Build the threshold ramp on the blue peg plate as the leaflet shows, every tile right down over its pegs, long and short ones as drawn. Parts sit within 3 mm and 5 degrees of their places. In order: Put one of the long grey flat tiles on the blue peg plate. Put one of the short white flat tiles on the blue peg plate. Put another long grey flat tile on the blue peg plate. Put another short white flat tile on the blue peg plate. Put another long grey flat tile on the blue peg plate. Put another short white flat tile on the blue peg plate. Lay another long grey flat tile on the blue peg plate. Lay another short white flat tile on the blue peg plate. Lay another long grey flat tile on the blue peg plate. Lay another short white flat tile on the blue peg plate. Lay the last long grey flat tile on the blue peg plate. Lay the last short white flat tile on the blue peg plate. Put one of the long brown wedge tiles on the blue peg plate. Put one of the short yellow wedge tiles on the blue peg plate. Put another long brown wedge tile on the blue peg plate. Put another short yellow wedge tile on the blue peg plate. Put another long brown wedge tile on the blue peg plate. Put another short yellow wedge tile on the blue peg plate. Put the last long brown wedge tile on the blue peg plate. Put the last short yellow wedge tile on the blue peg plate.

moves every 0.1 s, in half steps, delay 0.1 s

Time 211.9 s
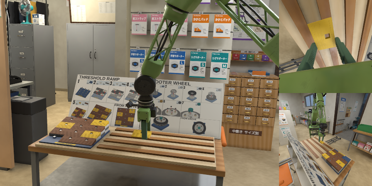C511 R505602543505598520523479595056e553442499

R397500516
R397500516
R399502515
R396502514
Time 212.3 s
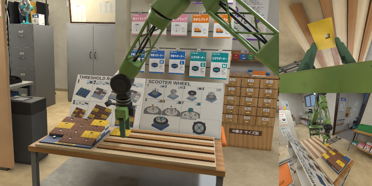C511 R482603546505598520523479595056e543452498

R396500514
R397500516
R398500513
R398502513
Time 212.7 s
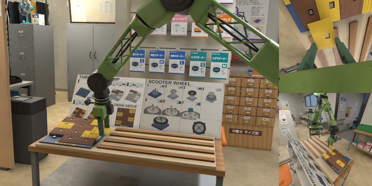C511 R458603549505598520523479595056e532464498

R396502514
R397502516
R396500514
R396500514
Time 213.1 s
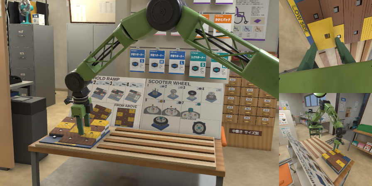C511 R435602553505598520523479595056e521480498

R397504516
R404506515
R412510512
R435520509
